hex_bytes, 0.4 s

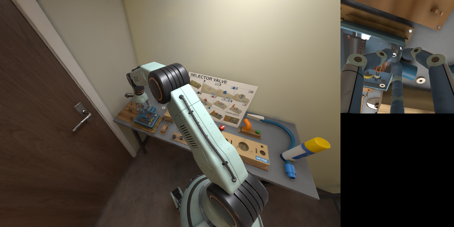R -192 616 543, 0 100 0, 57 0 82, 19, tips 0 -17 147, 15 9 146, -15 9 147. Base. Camera 690, 0 78 63, 100 0 0

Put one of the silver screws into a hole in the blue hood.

8107AA7FD800800800D778007ED7FD8108067FD7EC80C805800800800
